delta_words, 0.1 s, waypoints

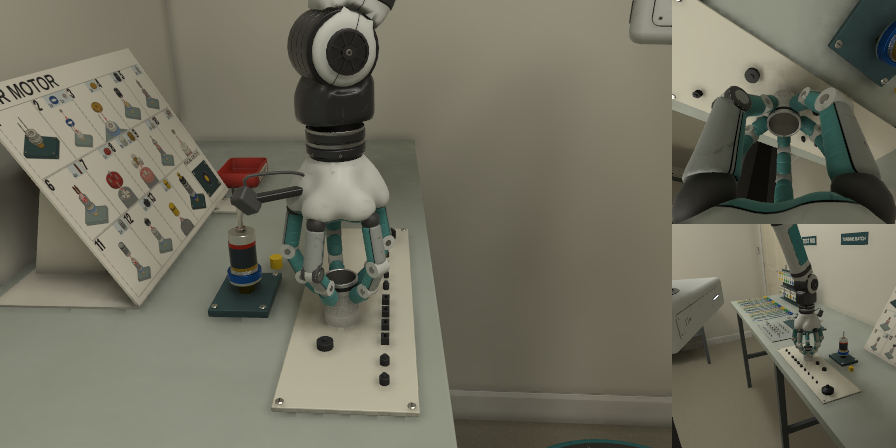R -4 309 561, 0 100 1, 48 -1 88, 32, tips 0 -24 146, 23 -8 145, 14 20 146, -14 19 146, -23 -7 145. Camera 1212, -1 39 92, 100 3 0

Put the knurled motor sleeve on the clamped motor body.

R up 20 ccw 6 close 14t500512494i485505492m490486492r510486491l515505492
